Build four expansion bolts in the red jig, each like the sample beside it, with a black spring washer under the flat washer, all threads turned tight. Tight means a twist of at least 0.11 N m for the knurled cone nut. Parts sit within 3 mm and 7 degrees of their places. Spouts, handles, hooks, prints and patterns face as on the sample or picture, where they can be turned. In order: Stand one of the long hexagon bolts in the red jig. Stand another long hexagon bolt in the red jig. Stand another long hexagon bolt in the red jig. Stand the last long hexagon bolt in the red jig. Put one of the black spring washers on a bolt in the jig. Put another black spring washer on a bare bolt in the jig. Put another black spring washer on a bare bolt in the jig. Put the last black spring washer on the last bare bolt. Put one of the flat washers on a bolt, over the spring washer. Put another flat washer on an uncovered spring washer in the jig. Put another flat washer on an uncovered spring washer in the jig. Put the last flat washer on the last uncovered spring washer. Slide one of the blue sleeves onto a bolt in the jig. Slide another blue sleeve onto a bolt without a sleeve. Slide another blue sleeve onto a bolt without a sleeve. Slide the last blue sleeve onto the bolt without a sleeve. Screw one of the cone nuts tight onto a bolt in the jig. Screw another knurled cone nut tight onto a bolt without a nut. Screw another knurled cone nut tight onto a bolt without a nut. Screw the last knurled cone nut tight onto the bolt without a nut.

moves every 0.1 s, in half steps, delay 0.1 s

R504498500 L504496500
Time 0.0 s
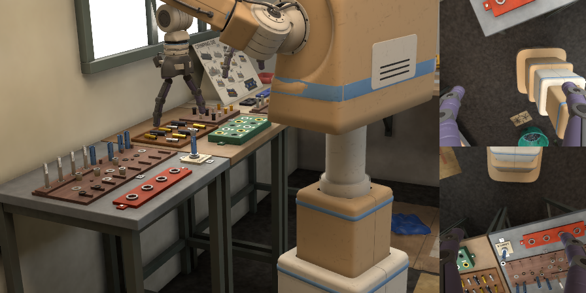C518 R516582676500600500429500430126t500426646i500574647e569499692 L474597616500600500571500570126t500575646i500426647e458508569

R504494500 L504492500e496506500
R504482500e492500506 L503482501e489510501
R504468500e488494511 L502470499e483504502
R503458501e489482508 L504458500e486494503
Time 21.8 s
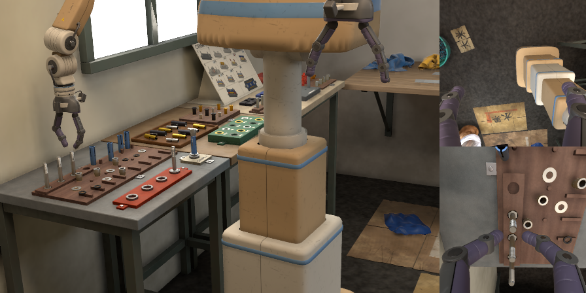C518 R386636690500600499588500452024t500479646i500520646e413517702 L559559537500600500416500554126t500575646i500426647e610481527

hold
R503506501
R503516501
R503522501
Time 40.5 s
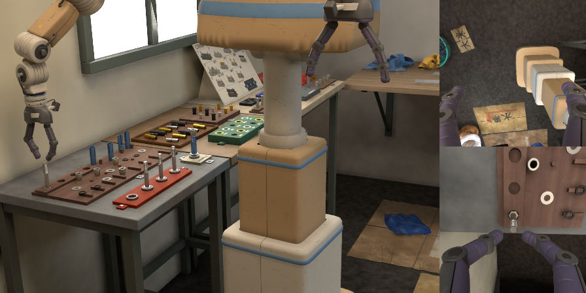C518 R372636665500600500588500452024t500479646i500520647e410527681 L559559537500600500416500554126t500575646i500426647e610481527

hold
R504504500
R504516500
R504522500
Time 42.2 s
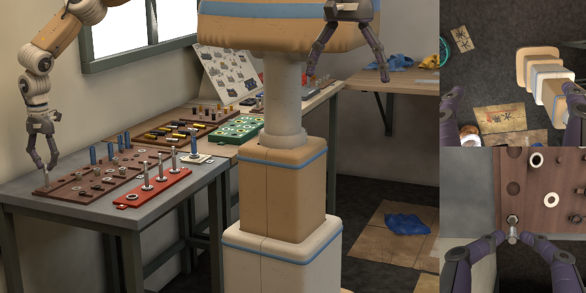C518 R373644664500600500588500452017t500483646i500516647e412534676 L559559537500600500416500554126t500575646i500426647e610481527

Rt500504500i500495500
Rt500504500i500495500
Rt500504501i500494500
Rt500502499i500496498
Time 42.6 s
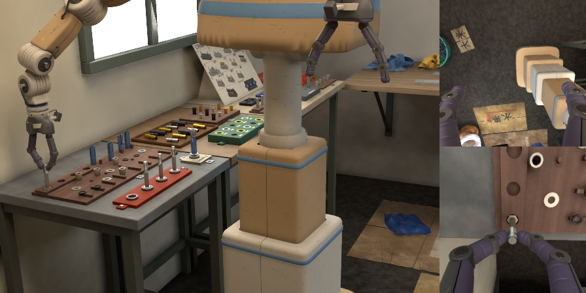C518 R373644664500600500588500452009t500486646i500512647e412534676 L559559537500600500416500554126t500575646i500426647e610481527

Rt500505497i500490495
Rt500509495i500484492
Rt500510495
R503490501t500510496i500485493
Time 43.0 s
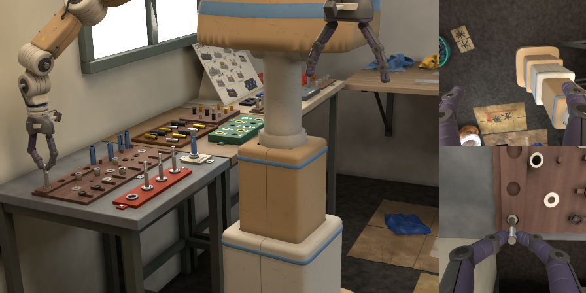C518 R373644664500600500588500452006t500487645i500510646e412534676 L559559537500600500416500554126t500575646i500426647e610481527

R503482501
R504476500t500507498i500490496
R509472500t500504499i500494498
R527470495i500493497
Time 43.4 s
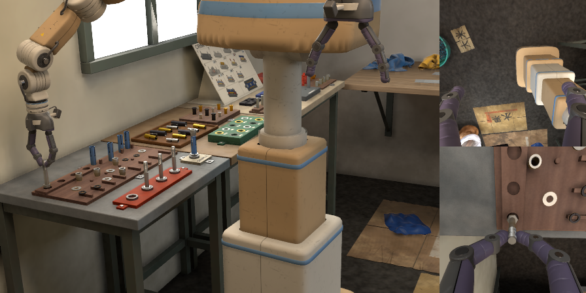C518 R373640664500600500588500452007t500487646i500510646e411531678 L559559537500600500416500554126t500575646i500426647e610481527

R547472486t500506497i500491496
R571482476t500507497i500489496
R591492470t500509497i500488495
R600496467t500509496i500486494
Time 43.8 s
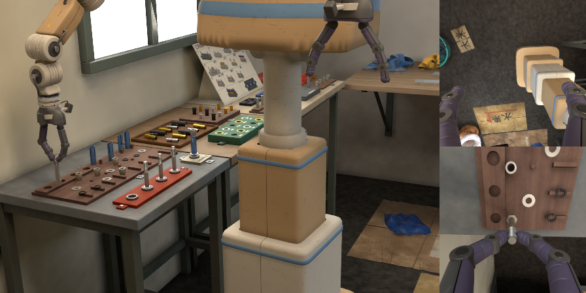C518 R384637661499600500588501452007t500487646i500511647e410525687 L559559537500600500416500554126t500575646i500426647e610481527

R602498466t500510496i500485493
R600498467
R605498467e500508487
R604496465
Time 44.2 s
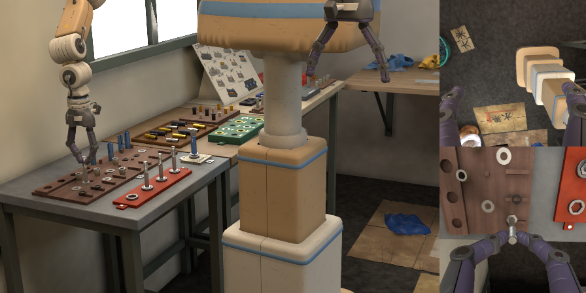C518 R406637654499600500588501452006t500488645i500511646e411524690 L559559537500600500416500554126t500575646i500426647e610481527

R600496467
R598498471
R585498473
R568498480
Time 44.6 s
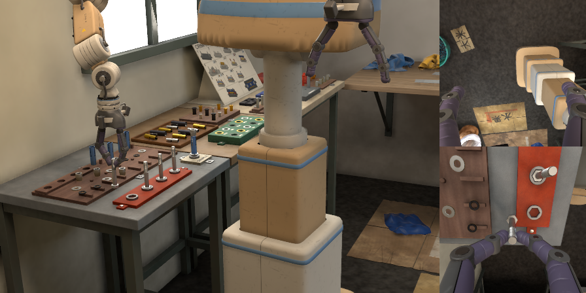C518 R427637647499600500588501452006t500488645i500511646e411528685 L559559537500600500416500554126t500575646i500426647e610481527

R551498484
R529504491
R514508497
hold
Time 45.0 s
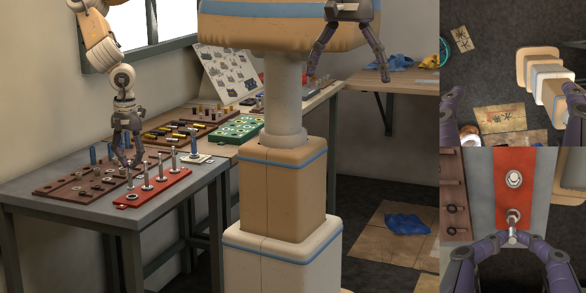C518 R436638643499600500588500452006t500488645i500511646e412533680 L560559537500600500416500554126t500575646i500426647e610481527

hold
hold
R503498501
hold
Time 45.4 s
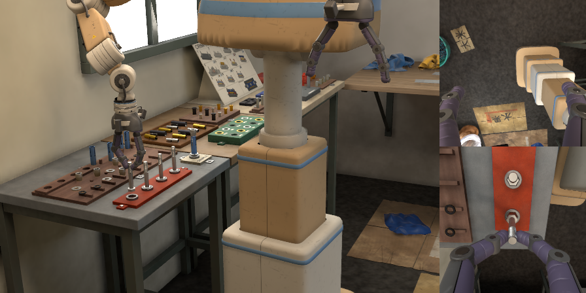C518 R437638643500600500588500452006t500488645i500511646e412534680 L559559537500600500416500554126t500575646i500426647e610481527

R500502500499504498500
R500506500499508498500
R500508500499510498500
R500506500499508498500
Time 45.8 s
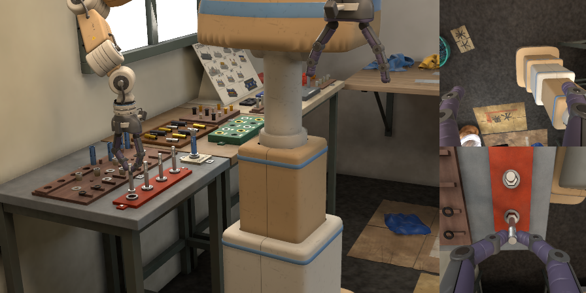C518 R437640643501600500586499449006t500488645i500511646e412534680 L559559537500600500416500554126t500575646i500426647e610481527

R500504500
R501504502
R501504502
R501504502
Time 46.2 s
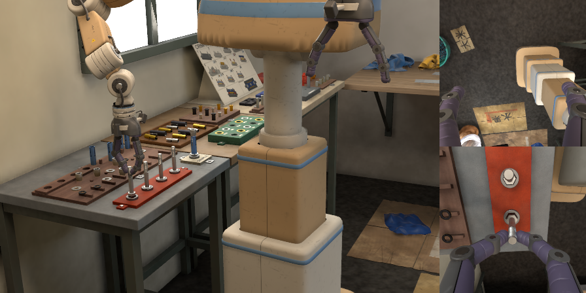C518 R436641643501600499584498447006t500488645i500511646e413535680 L559559537500600500416500554126t500575646i500426647e610481527

R503504501
R503504501
R501506502
R501506502
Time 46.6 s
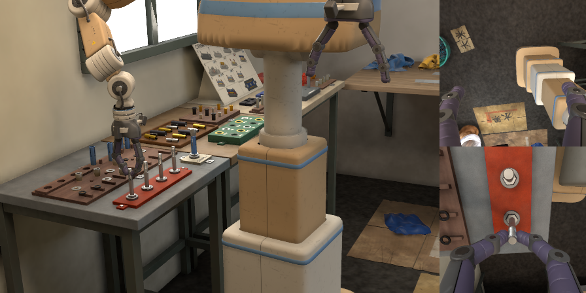C518 R436643643501600499585498447006t500488645i500511646e413536680 L559559537500600500416500554126t500575646i500426647e610481527

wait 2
Rt500507497i500489495
Rt500503499i500496499
Rt500499500i500501500
Rt500497500i500503500
Rt500495500i500505500
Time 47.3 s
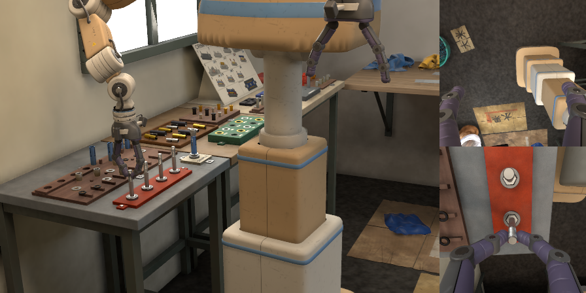C518 R436644643501600499585498447008t500487646i500512647e413536679 L560559537500600500416500554126t500575646i500426647e610481527

Rt500492500i500509500
Rt500495500i500507500
Ri500504500
R503496501
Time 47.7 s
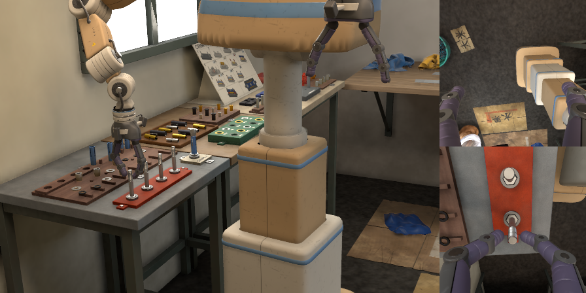C518 R436644643501600499585498447023t500480646i500519647e413536679 L559559537500600500416500554126t500575646i500426647e610481527

R503486501
R501476502
R501466502
R501458502
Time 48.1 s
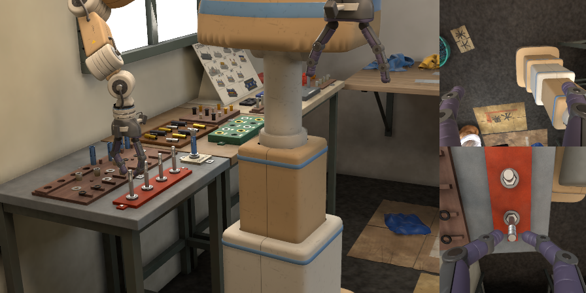C518 R436641643501600499585498447024t500479646i500520647e413535680 L559559537500600500416500554126t500575646i500426647e610481527

R503462501
R503474501
R501488502
hold
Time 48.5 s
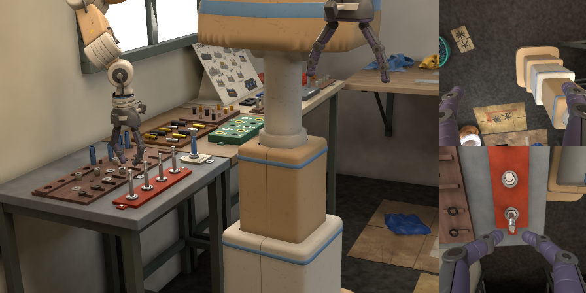C518 R436634643501600499585498447024t500479646i500520647e411531682 L560559537500600500416500554126t500575646i500426647e610481527

hold
hold
R503496501
hold
Rt500492503i500508502
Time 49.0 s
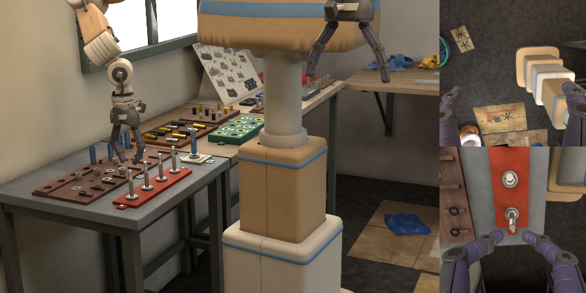C518 R436634643501600499585498447024t500479646i500520647e411531682 L559559537500600500416500554126t500575646i500426647e610481527

Rt500479505i500525505
Rt500458503i500542502
Rt500456498i500542498
Ri500532495
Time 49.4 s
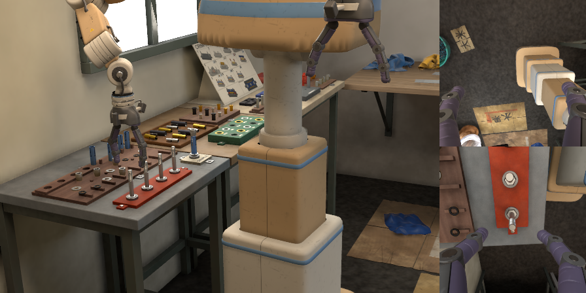C518 R436634643501600499585498447085t500448651i500550651e411531682 L559559537500600500416500554126t500575646i500426647e610481527

Rt500485496
Rt500494498
hold
R501496502t500505500i500495500
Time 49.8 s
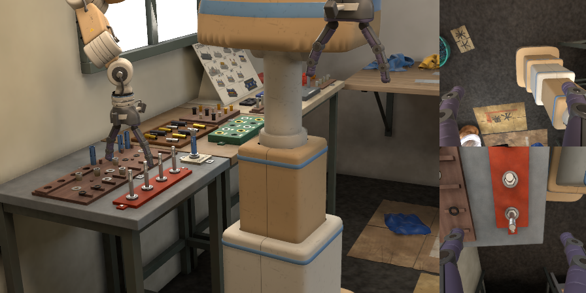C518 R436634643501600499585498447126t500425646i500574647e411531682 L559559537500600500416500554126t500575646i500426647e610481527

R501486506t500513500i500488500
R500476513
R499484537500496500500t500510499i500490499
R497500563500492500500t500506499i500490499
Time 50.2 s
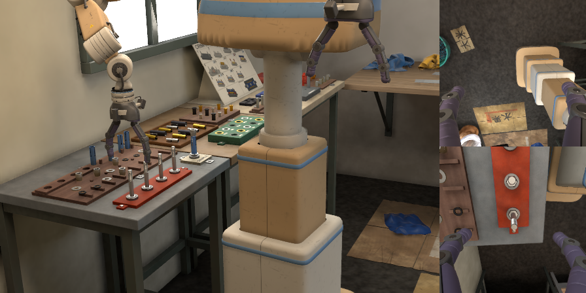C518 R436631645501600499585498447108t500437646i500562647e411530683 L559559537500600500416500554126t500575646i500426647e610481527

R495512584500488500500t500505500i500489500
R494520596500484500500t500505500i500488500
R494524600498484501500t500507500i500488497
R494524600498484501500t500508500i500488493
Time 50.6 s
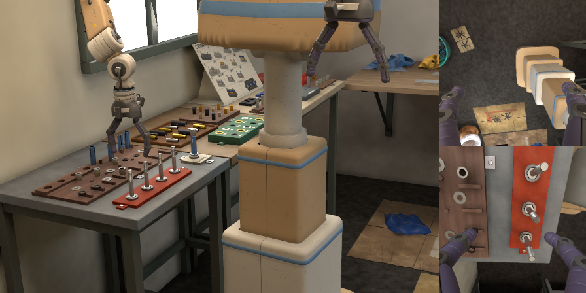C518 R434635664502600500590498456088t500445646i500549647e413524696 L559559537500600500416500554126t500575646i500426647e610481527

R492524600501484502500t500508500i500487487
R493524601501484502500t500508499i500488487
R493524599498486501500t500508496i500489491
R494524600498486501500t500508492i500490496
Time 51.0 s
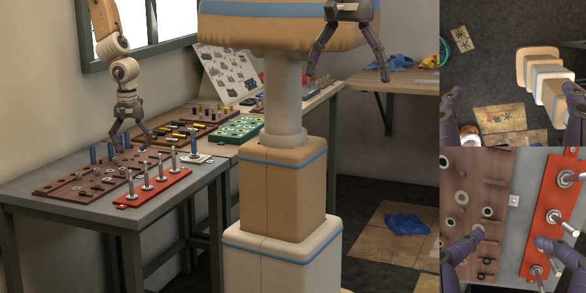C518 R432641686501600500594499466060t500455645i500532633e415520705 L559559537500600500416500554126t500575646i500426647e610481527

R494524600498484501500t500509489i500491499
R494524600501484502500t500511488i500494499
R494526600501484502500t500510492i500496500
R494524600501484502500t500507496i500498500e509532500
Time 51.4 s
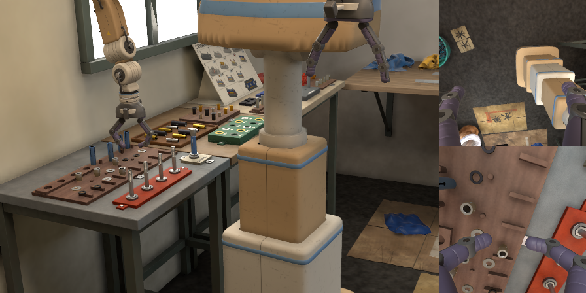C518 R430647708501600500598499478038t500468633i500523631e417521708 L559559537500600500416500554126t500575646i500426647e610481527

R493524599498484501500t500505499
R493524594498486501500t500505500
R498520585501488502500t500505500
R497518567501492502500t500505498i500496498
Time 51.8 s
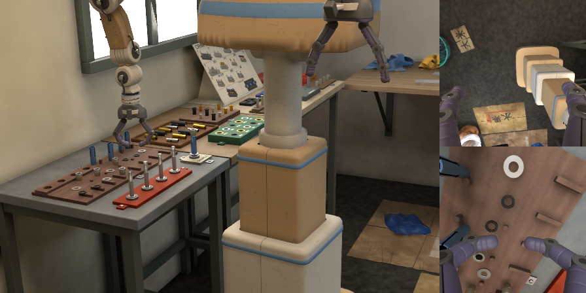C518 R428653729501600499599499489029t500475630i500521631e421529709 L559559537500600500416500554126t500575646i500426647e610481527

R499520541501496502500t500502500i500499500
R501520520t500501499i500497499
R501510506t500500501i500502501
R501502502
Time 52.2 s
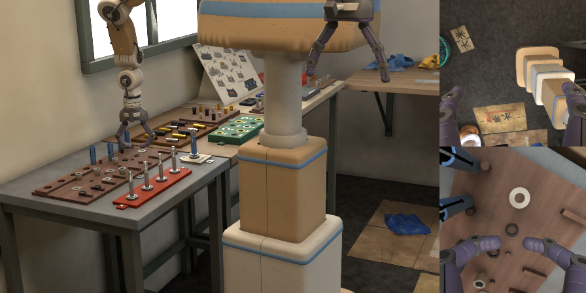C518 R428657736501600500600499492024t500479630i500519630e426537710 L559559537500600500416500554126t500575646i500426647e610481527

hold
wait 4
R500498500
hold
hold
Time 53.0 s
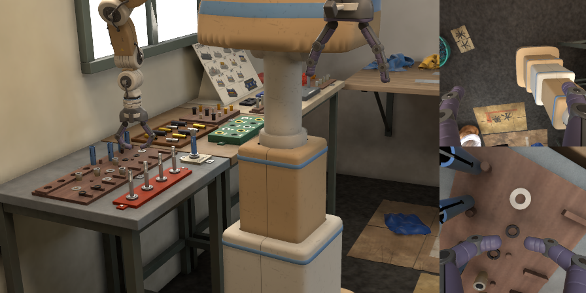C518 R428657736500600500600500492026t500479630i500521631e427538711 L559559537500600500416500554126t500575646i500426647e610481527

hold
R503506501
R503516501
R504520500
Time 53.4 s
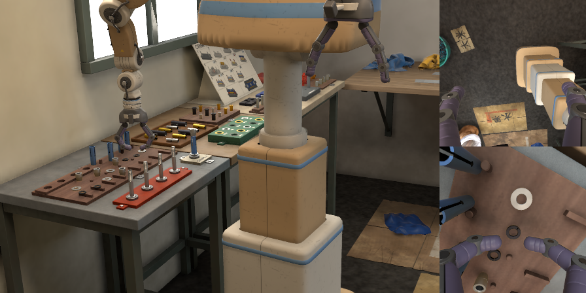C518 R428659736500600500600500492026t500479630i500521631e427539710 L559559537500600500416500554126t500575646i500426647e610481527

R503518501
R503514501
R503510501
hold
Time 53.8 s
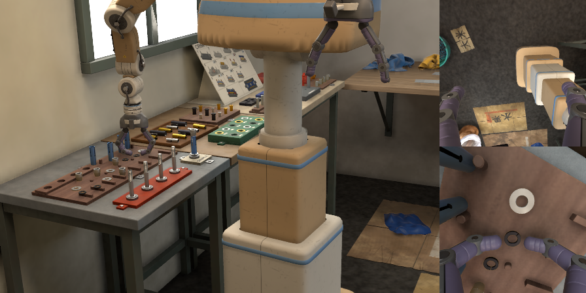C518 R428663736500600500600500492026t500479630i500521631e430543710 L559559537500600500416500554126t500575646i500426647e610481527

hold
Rt500505500i500495500
hold
Rt500505500i500495500
Rt500503500i500495500
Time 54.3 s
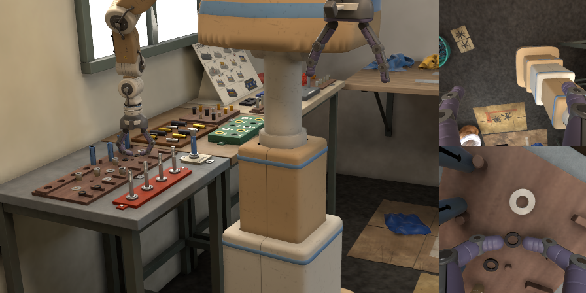C518 R428663737500600500600500492019t500482630i500518631e431544710 L559559537500600500416500554126t500575646i500426647e610481527

Rt500499500i500498500
Rt500499499i500497498
R502498499t500501498i500495497
R502492499i500496498
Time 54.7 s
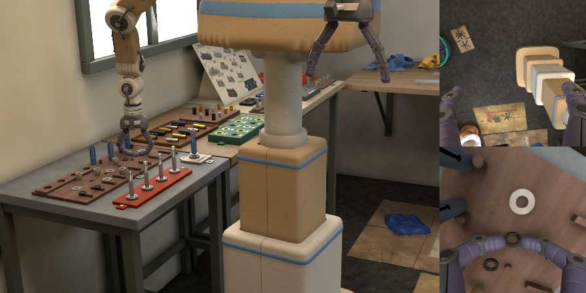C518 R428663736500600500600500492016t500483630i500516631e431544710 L559559537500600500416500554126t500575646i500426647e610481527

R502482499t500503499i500496499
R508470494
R517462482
R534462462t500504499i500495498
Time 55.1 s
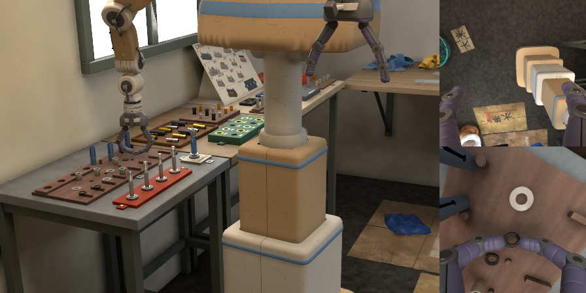C518 R428660736500600500600500492015t500483630i500515630e428540710 L559559537500600500416500554126t500575646i500426647e610481527

R549462442
R555462432
R559462428
R561462427
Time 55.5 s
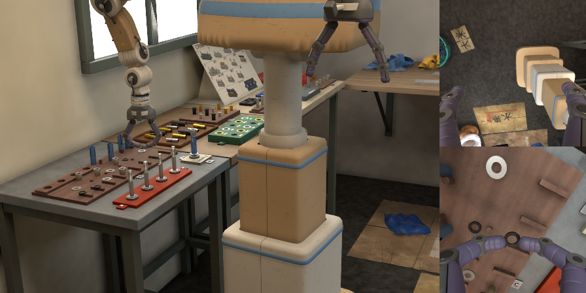C518 R437652724500600500600500492015t500483630i500515631e422530709 L559559537500600500416500554126t500575646i500426647e610481527

R561462427
R561462427
R561462427e494500489
R557464433
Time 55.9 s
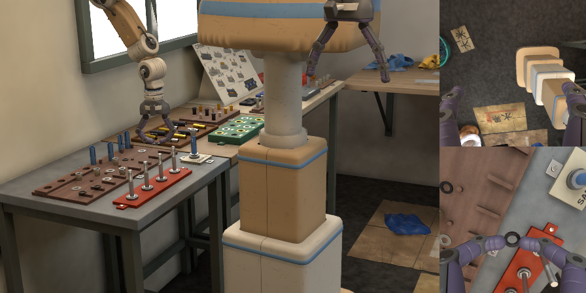C518 R450644708500600500600500492015t500483630i500515631e420526709 L559559537500600500416500554126t500575646i500426647e610481527

R550470440
R537486455
R529500469
R517508484
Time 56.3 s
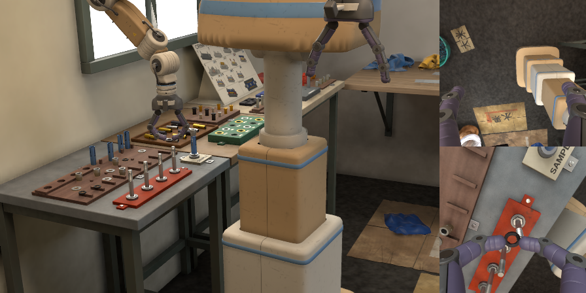C518 R460638695500600500600500492015t500483630i500515631e419528707 L559559537500600500416500554126t500575646i500426647e610481527

R507510496
R502508499
hold
R503498501
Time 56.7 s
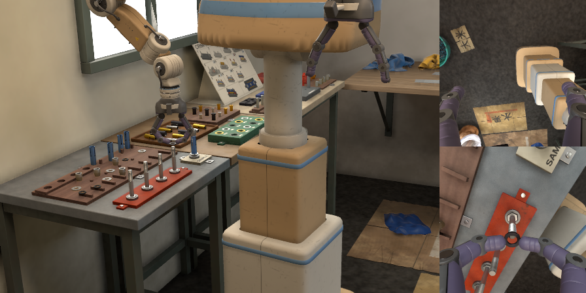C518 R462641693500600500600500492015t500483630i500515631e420532706 L559559537500600500416500554126t500575646i500426647e610481527

hold
hold
R502502504
R502504504
R503504501
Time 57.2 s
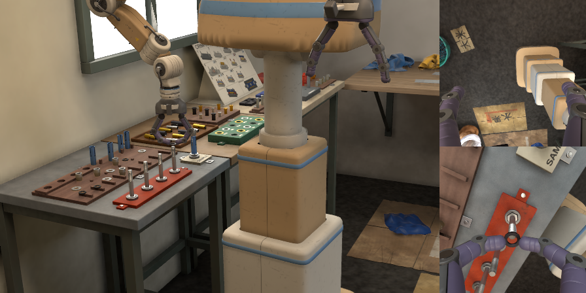C518 R462641693500600500600500492015t500483630i500515631e420532705 L559559537500600500416500554126t500575646i500426647e610481527

R503506501
R503506501
R503506501
R501514502
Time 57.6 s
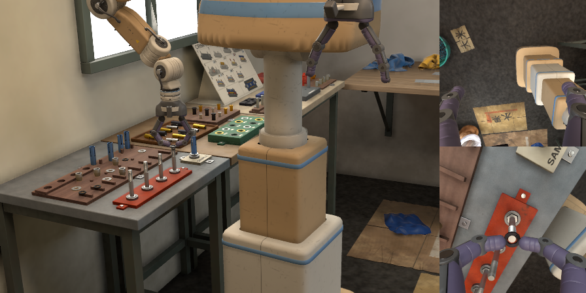C518 R462643693500600500600500492015t500483630i500515631e420533705 L559559537500600500416500554126t500575646i500426647e610481527

R502522504
R504530503
R503536501
R502538499
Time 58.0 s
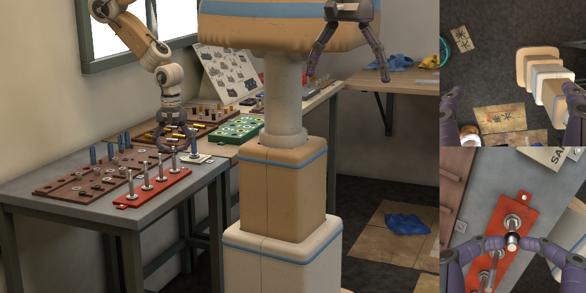C518 R462648693500600500600500492015t500483630i500515631e422537703 L559559537500600500416500554126t500575646i500426647e610481527

R501538502
R501538502
R501534502
R503524501
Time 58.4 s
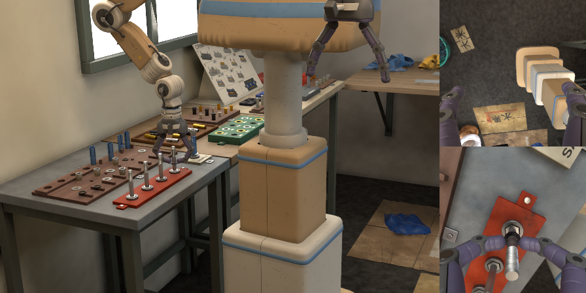C518 R462657693500600500600500492015t500483630i500515631e424543701 L559559537500600500416500554126t500575646i500426647e610481527

R503514501
hold
hold
hold
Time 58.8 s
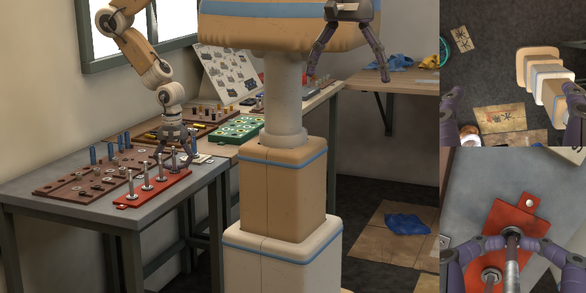C518 R463661693500600500600500492015t500483630i500515631e426546700 L559559537500600500416500554126t500575646i500426647e610481527

Rt500502499i500497499
Rt500500499i500499500
Rt500498500i500502500
Rt500495500i500505500
Ri500506500
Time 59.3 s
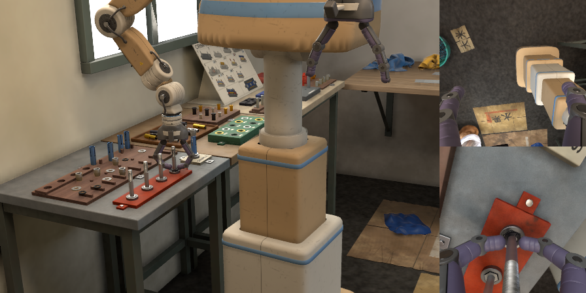C518 R463661693500600500600500492015t500483630i500515631e426546700 L559559537500600500416500554126t500575646i500426647e610481527

hold
hold
hold
hold
hold
